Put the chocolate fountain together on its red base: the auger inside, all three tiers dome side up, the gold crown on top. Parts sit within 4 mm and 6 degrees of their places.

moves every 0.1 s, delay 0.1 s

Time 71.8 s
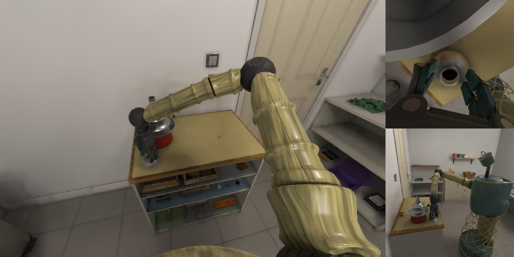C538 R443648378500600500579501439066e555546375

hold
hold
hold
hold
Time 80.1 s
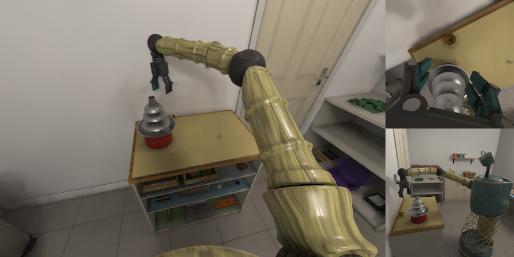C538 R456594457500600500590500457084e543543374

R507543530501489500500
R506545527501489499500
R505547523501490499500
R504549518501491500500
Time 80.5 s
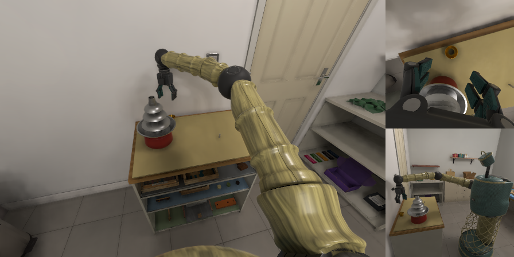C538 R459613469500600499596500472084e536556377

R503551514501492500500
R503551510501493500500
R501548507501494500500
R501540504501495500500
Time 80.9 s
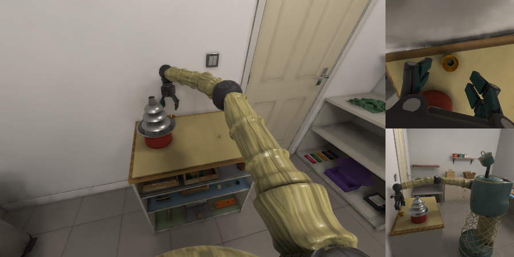C538 R460637474500600500599500484084e533569379

R500529501501497500500
R500517500501498500500
R500507499
hold
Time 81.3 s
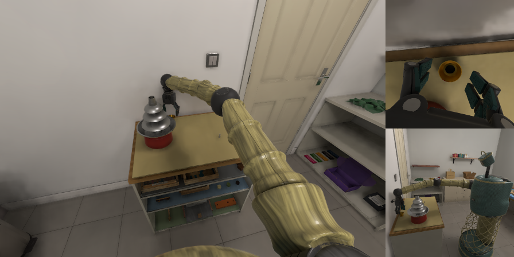C538 R460644475500600500599500487084e533573379

R500499500
hold
hold
R500503499
R500508499
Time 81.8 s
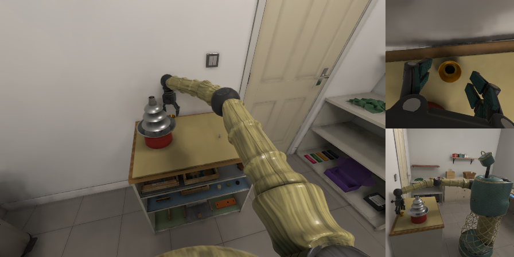C538 R460644475500600501599500487084e533574379

R500515500
R500518500
R500516499
R501510499
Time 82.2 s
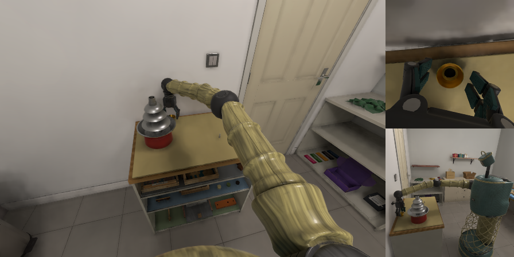C538 R460651475500600500599500487084e533577379

hold
R500500500
R499500500500500500462
hold
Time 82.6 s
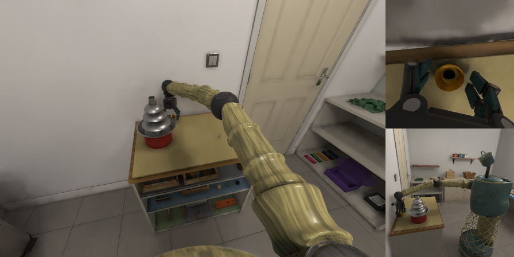C538 R461653475500600501599500487084e533578379

hold
hold
hold
hold
hold
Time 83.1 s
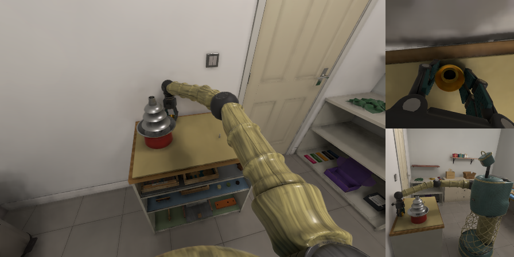C538 R461653475500600501599500486054e533578379

hold
R500493500
R500485500
R500473499
R499463498
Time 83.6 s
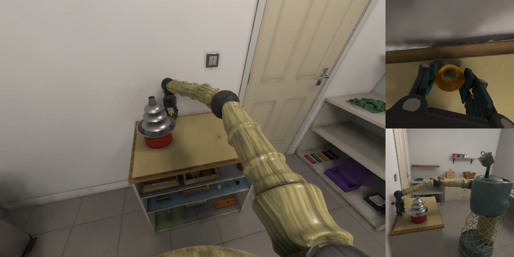C538 R461646475500600501599500486054e533575379

R499455497500501500500
R498450496e500471497
R498448494499502500500
R497448491499503500500
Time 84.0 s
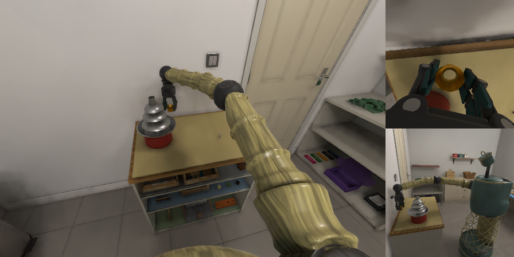C538 R460625473500600501599500485054e534563378

R497450489500504500500
R496450487500505500500
R495452483499506500500
R494454479499507500500
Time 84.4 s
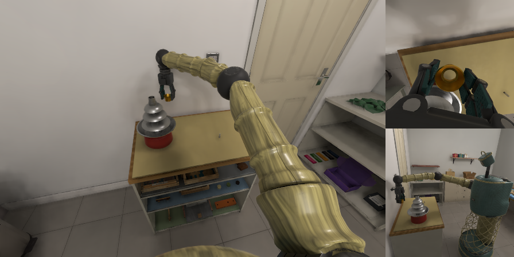C538 R458603467500600500597501477054e537551376

R494456474500509500500
R493459469500511500500
R491464464499513500500
R488469459499514500500
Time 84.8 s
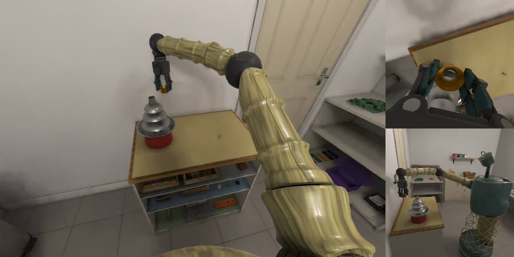C538 R455586454500600501592500462054e544538373

R488475456499515500500
R488478454499516500500
R487480454499517500500
R487482455499517500500
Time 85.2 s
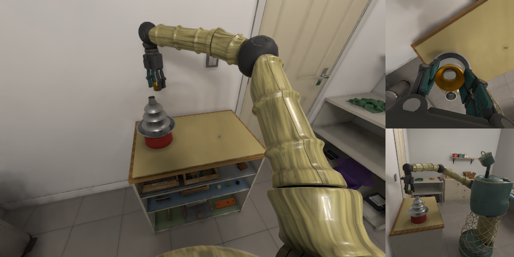C538 R450575435500600501580500441054e551528368

R489489460499515500500
R492498469499512501500
R495506481499508501500
R497511491499504500500
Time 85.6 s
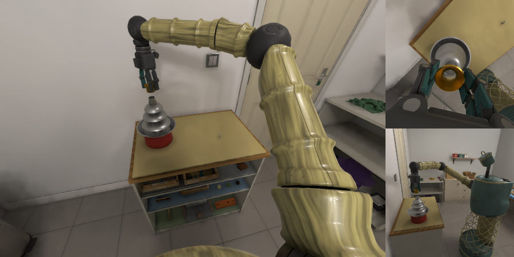C538 R447573421500600501568501427054e554523366

R498509497499502500500
R499506500
R500503500
R500503500
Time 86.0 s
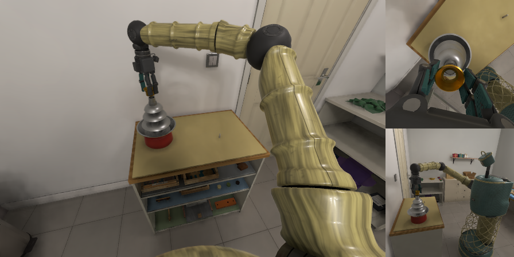C538 R447576420500600500567500426054e554524366

hold
hold
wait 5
R501504500
R502509501501500499500
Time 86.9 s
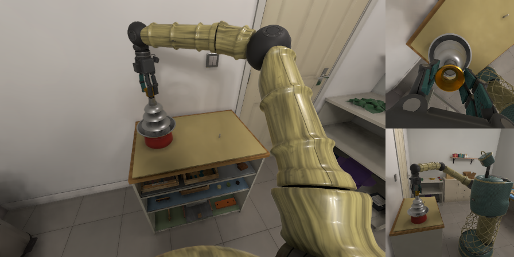C538 R447577420500600500567500426054e555525367

R502510501
R500508500
R500506499
R500506499
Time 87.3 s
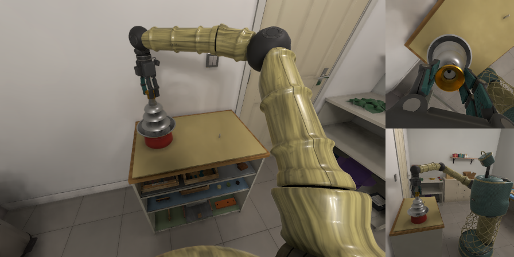C538 R447582421501600501567500426054e555526367

R500506500
R499506500
hold
hold
